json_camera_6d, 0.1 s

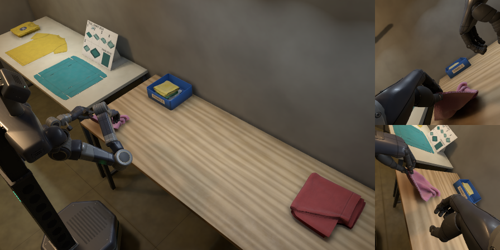R -458 -3 1954, 6 75 66, 5 -66 75, 31, tips 15 24 124, 21 70 125, 4 70 126, -13 70 121, -28 72 109. L -614 -56 2057, 50 22 84, -48 87 6, 0, tips 15 -41 125, 20 -54 127, 3 -54 127, -12 -47 122, -28 -49 109. Base. Camera 2305, -6 -72 -69
{"right": {"position": [-0.458, -0.003, 1.954], "rotation": [-0.997, 0.009, 0.078, 0.053, -0.658, 0.751], "gripper": 0.031, "thumb": [0.015, 0.024, 0.124], "index": [0.021, 0.070, 0.125], "middle": [0.004, 0.070, 0.126], "ring": [-0.013, 0.070, 0.121], "little": [-0.028, 0.072, 0.109]}, "left": {"position": [-0.614, -0.056, 2.057], "rotation": [0.717, 0.434, -0.545, -0.483, 0.873, 0.060], "gripper": 0.000, "thumb": [0.015, -0.041, 0.125], "index": [0.020, -0.054, 0.127], "middle": [0.003, -0.054, 0.127], "ring": [-0.012, -0.047, 0.122], "little": [-0.028, -0.049, 0.109]}, "base": [0.000, 0.000, 0.000]}

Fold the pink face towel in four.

{"right": {"position": [-0.458, -0.003, 1.954], "rotation": [-0.997, 0.009, 0.078, 0.053, -0.658, 0.751], "gripper": 0.031, "thumb": [0.015, 0.024, 0.124], "index": [0.021, 0.070, 0.125], "middle": [0.004, 0.070, 0.126], "ring": [-0.013, 0.070, 0.121], "little": [-0.028, 0.072, 0.109]}, "left": {"position": [-0.609, -0.089, 2.036], "rotation": [0.711, 0.427, -0.559, -0.508, 0.861, 0.012], "gripper": 0.000, "thumb": [0.019, -0.075, 0.109], "index": [0.019, -0.033, 0.117], "middle": [0.005, -0.042, 0.121], "ring": [-0.012, -0.047, 0.122], "little": [-0.028, -0.049, 0.109]}, "base": [0.000, 0.000, 0.000]}
